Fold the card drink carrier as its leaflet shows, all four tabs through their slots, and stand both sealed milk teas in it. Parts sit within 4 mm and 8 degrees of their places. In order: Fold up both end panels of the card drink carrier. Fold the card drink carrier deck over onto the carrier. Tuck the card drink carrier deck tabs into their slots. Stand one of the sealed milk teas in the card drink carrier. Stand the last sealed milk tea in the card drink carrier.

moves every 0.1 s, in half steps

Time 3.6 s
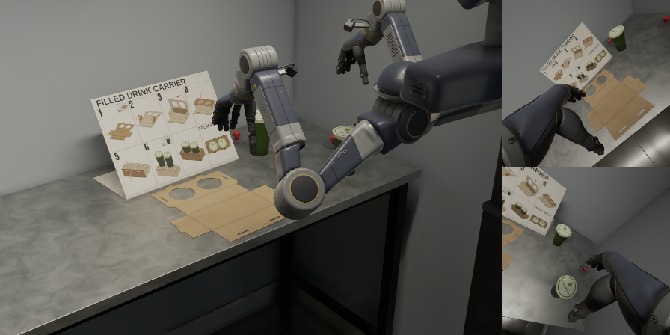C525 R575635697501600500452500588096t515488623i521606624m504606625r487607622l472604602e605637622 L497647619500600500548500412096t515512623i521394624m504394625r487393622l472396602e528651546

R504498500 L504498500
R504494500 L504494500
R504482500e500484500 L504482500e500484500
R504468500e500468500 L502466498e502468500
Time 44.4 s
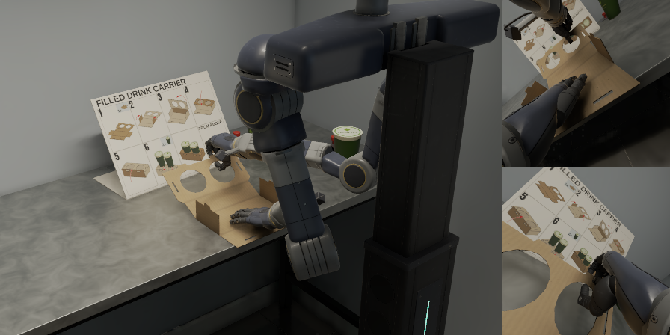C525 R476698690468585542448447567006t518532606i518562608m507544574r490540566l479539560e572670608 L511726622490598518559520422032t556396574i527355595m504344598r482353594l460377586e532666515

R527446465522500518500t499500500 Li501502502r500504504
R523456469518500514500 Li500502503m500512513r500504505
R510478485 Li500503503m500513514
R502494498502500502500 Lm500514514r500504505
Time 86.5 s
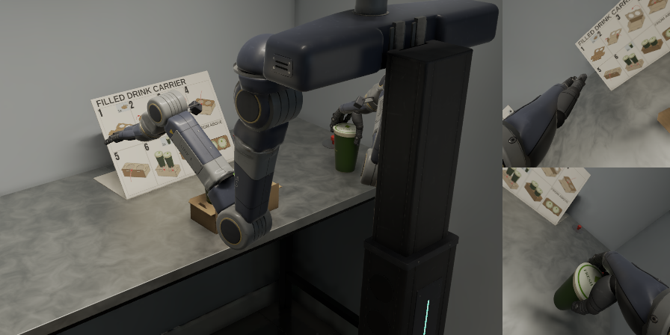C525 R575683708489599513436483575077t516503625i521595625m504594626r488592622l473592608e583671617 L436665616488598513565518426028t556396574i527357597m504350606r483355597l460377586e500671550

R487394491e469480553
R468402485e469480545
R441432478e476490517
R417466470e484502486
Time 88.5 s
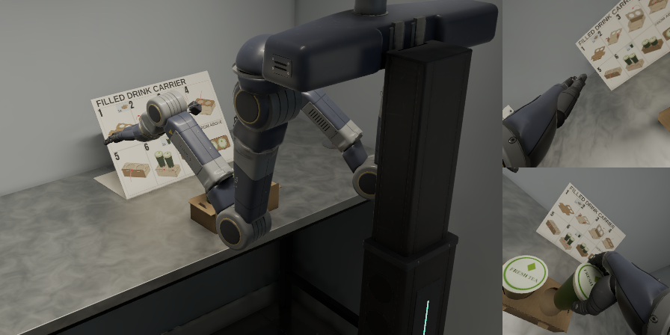C525 R502665654489599513435483574076t515503624i521595625m504593626r487591621l473592608e578671606 L436665616488598513565518426028t556396574i527357597m504350606r483355597l460377586e500671550

R490496481
R495496486t500534496i499482501
R497496492
Rt500533497i499483501m501492499r501496500
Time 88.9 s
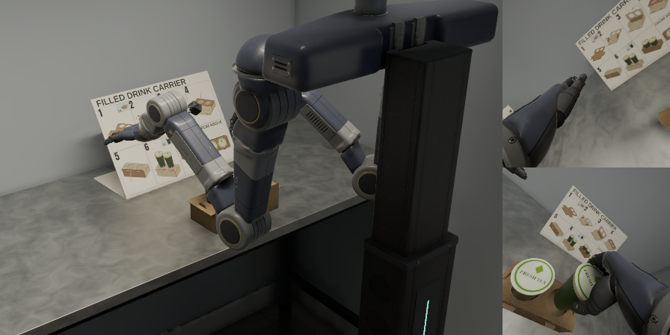C525 R500665651489599513435483574076t515502624i521594625m504593626r487591621l473592608e577671606 L436665616488598513565518426028t556396574i527357597m504350606r483355597l460377586e500671550

hold
Ri499484501
Rt500532497m500493500
hold
R504496500
R506496499
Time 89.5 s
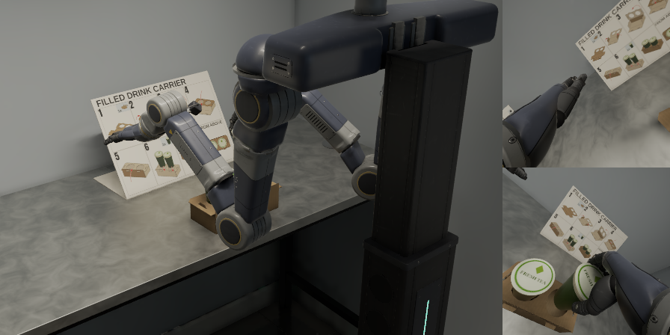C525 R500665651489599513435483574077t515502624i521594625m504593625r488591621l473592608e577671606 L436665616488598513565518426028t556396574i527357597m504350606r483355597l460377586e500671550

hold
hold
hold
R500510496
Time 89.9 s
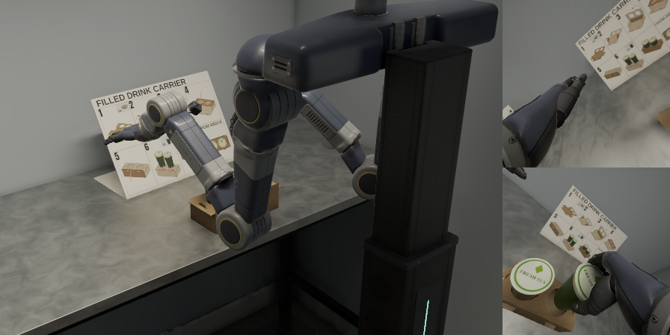C525 R500665651489599513435483574077t515502624i521594625m504593625r488591621l473592608e578671606 L436665616488598513565518426028t556396574i527357597m504350606r483355597l460377586e500671550

R499524494500500498500
R499538494
R502548498
R504554498
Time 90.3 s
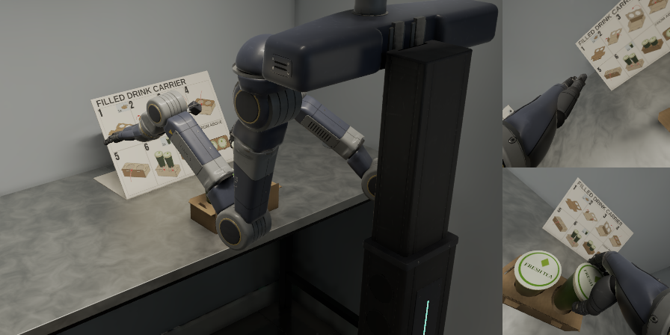C525 R500675651490599513435484574077t515502624i521594625m504593625r488591621l473592608e583672604 L436665616488598513565518426028t556396574i527357597m504350606r483355597l460377586e500671550

R504554498
R502546498
R502534498
R502524498
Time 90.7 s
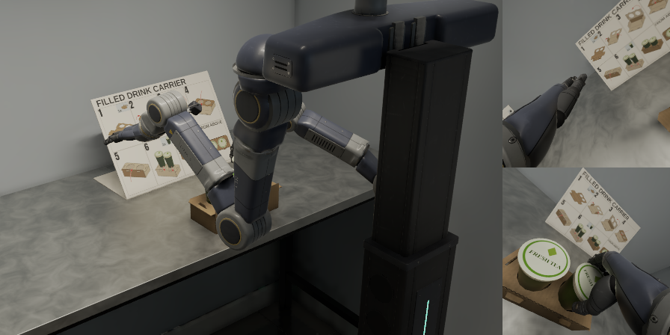C525 R500685651490599513435484574077t515502624i521594625m504593625r488591621l473592608e590673603 L436665616488598513565518426028t556396574i527357597m504350606r483355597l460377586e500671550

R502516500
R502508500
R502504498t502532497r500496500
R502500498
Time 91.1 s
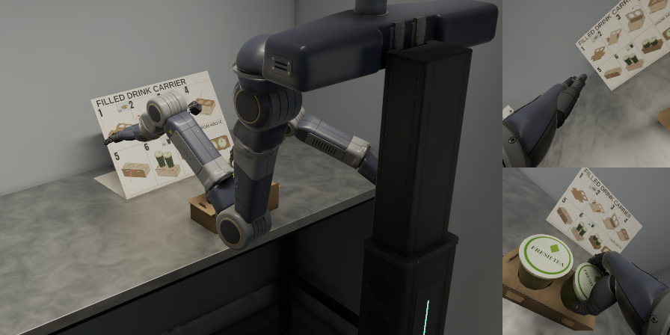C525 R500687651490599513435484574077t515502624i521594625m504593625r488591621l473592608e591673603 L436665616488598513565518426028t556396574i527357597m504350606r483355597l460377586e500671550

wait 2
R502502500t500516500i500492501m500496500r500498500
Rt499500500i500499500m500499500r500500501
Rt500499500i500501500m500502500r500502500l500501499
Rt500498500i500502500m500503500r500503500l500503499
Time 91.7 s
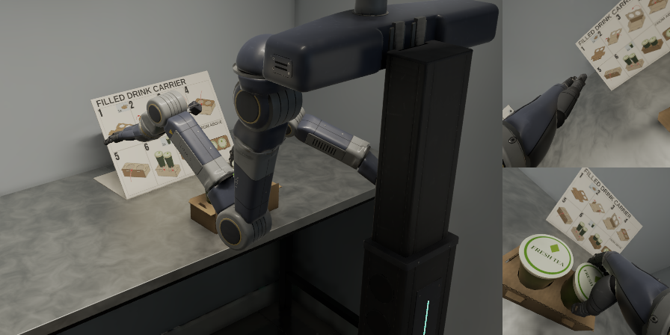C525 R500687651490599513435484574081t515500624i521597625m504595625r487592622l473592608e591673603 L436665616488598513565518426028t556396574i527357597m504350606r483355597l460377586e500671550

Rt500498500i500503500m500504500r500504500l500504498
Rt500491500i500506500m500508500r500508500l500507497
Rt500486498i499506500m500510500r500512500l500507496
Rt500491499i499504500l499509495
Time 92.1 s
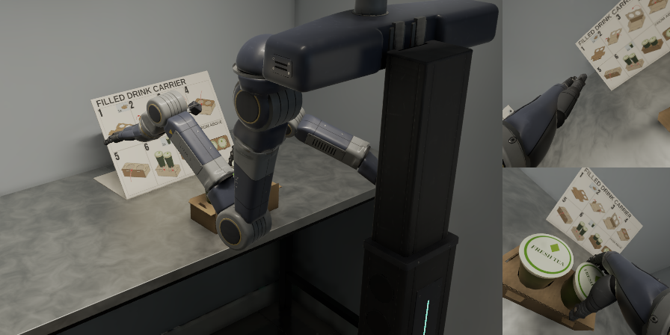C525 R500688651490599513435484574096t515488623i521605624m504605626r487604622l473599605e591673603 L436665616488598513565518426028t556396574i527357597m504350606r483355597l460377586e500671550

Rt500497499i499504498
hold
R504492498t500502501
R504480498l499504498
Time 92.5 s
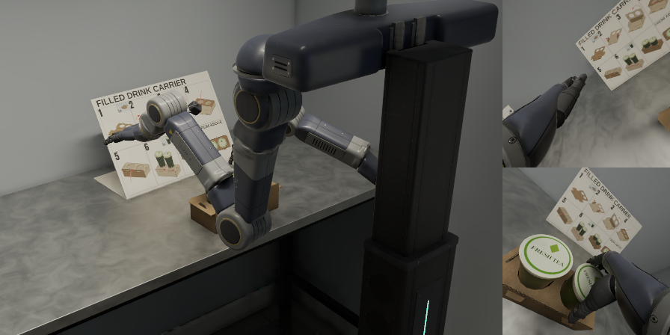C525 R500687650490599513435484574096t515487623i520605624m504606625r487606622l473601604e591673603 L436665616488598513565518426028t556396574i527357597m504350606r483355597l460377586e500671550

R502456500i500502499
R504430500
R519422504i501502499
R539428512
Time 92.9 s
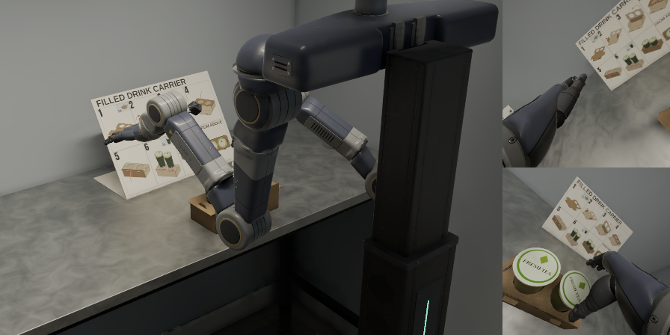C525 R503672651490599513435483574096t515488623i521603625m504606625r487606622l472604602e585673604 L436665616488598513565518426028t556396574i527357597m504350606r483355597l460377586e500671550

R558442520
R571456525500500502500
R569470521
R552480517
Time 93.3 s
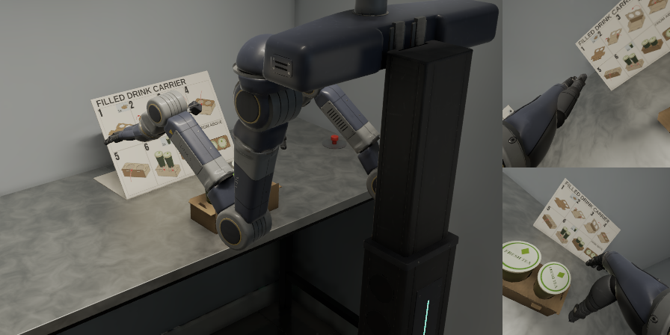C525 R516664656489598513435483574096t515488623i521602626m504606625r487606622l472604602e587673604 L436665616488598513565518426028t556396574i527357597m504350606r483355597l460377586e500671550

R533486511
R519492504
R508496501
hold
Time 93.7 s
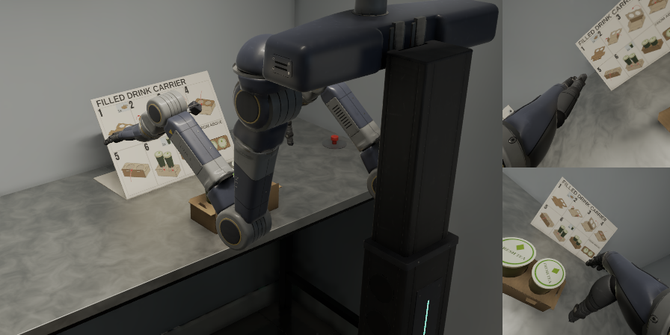C525 R520662658489599513435483574096t515488623i521602626m504606625r487606622l472604602e588673604 L436665616488598513565518426028t556396574i527357597m504350606r483355597l460377586e500671550

hold
hold
hold
hold
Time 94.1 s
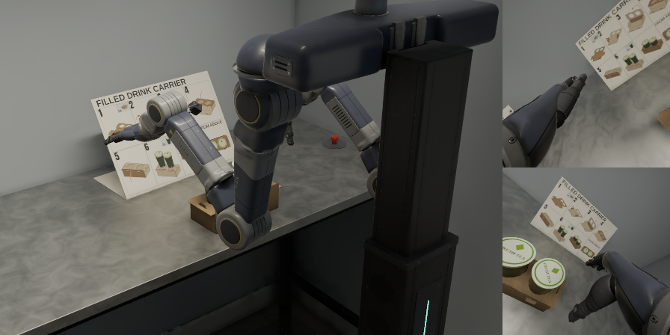C525 R520662658489599513435483574096t515488623i521602626m504606625r487606622l472604602e587673604 L436665616488598513565518426028t556396574i527357597m504350606r483355597l460377586e500671550

hold
hold
hold
hold
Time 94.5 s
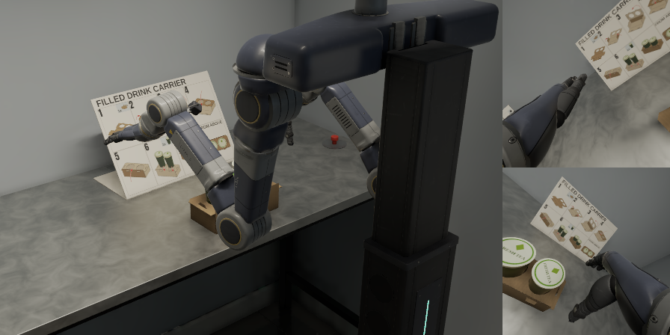C525 R520662658489599513435483574096t515488623i521602626m504606625r487606622l472605602e587673604 L436665616488598513565518426028t556396574i527357597m504350606r483355597l460377586e500671550

done
